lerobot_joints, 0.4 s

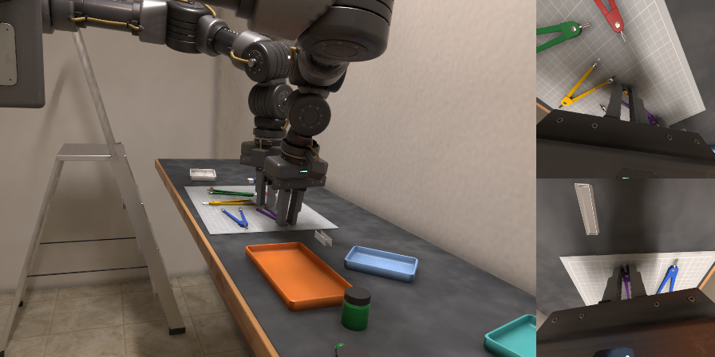R joints 83 25 -99 93 -68 -3 66, 532 -143 17, 0 18 -98, -100 0 0, 15. L joints 89 -11 -111 63 -71 8 15, 546 -38 23, 0 0 -100, 50 -87 0, 14. Torso joints 730. Base. Camera 105 -786 257, 50 84 -21, 87 -50 6
{"right_j1.pos": 83.3, "right_j2.pos": 25.5, "right_j3.pos": -99.3, "right_j4.pos": 92.6, "right_j5.pos": -68.2, "right_j6.pos": -2.5, "right_j7.pos": 65.9, "right_grip.pos": 13, "left_j1.pos": 89.0, "left_j2.pos": -10.6, "left_j3.pos": -110.8, "left_j4.pos": 62.6, "left_j5.pos": -70.8, "left_j6.pos": 8.4, "left_j7.pos": 14.8, "left_grip.pos": 12, "t1.pos": 730.2, "forward.pos": 0.0, "left.pos": 0.0, "turn_left.pos": 0.0}

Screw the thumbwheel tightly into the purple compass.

{"right_j1.pos": 83.4, "right_j2.pos": 25.6, "right_j3.pos": -99.2, "right_j4.pos": 92.7, "right_j5.pos": -68.3, "right_j6.pos": -2.5, "right_j7.pos": 66.0, "right_grip.pos": 7, "left_j1.pos": 88.9, "left_j2.pos": -10.6, "left_j3.pos": -110.0, "left_j4.pos": 62.2, "left_j5.pos": -71.7, "left_j6.pos": 8.3, "left_j7.pos": 72.1, "left_grip.pos": 12, "t1.pos": 728.4, "forward.pos": 0.0, "left.pos": 0.0, "turn_left.pos": 0.0}
